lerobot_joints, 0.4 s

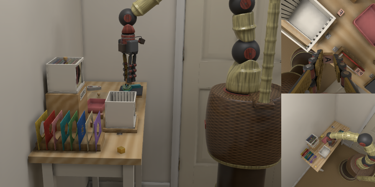R joints -8 9 26 92 1 52 -39, 578 85 192, -1 1 -100, 73 -68 -2, 23. Torso joints 244. Camera 351 1686 594, 10 -95 -29, -99 -11 1
{"j1.pos": -8.3, "j2.pos": 9.5, "j3.pos": 26.0, "j4.pos": 92.5, "j5.pos": 1.0, "j6.pos": 52.4, "j7.pos": -39.4, "grip.pos": 18, "t1.pos": 244.2}

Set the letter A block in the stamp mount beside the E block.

{"j1.pos": -0.5, "j2.pos": 9.5, "j3.pos": 26.2, "j4.pos": 92.6, "j5.pos": 0.0, "j6.pos": 52.4, "j7.pos": -64.9, "grip.pos": 13, "t1.pos": 244.2}
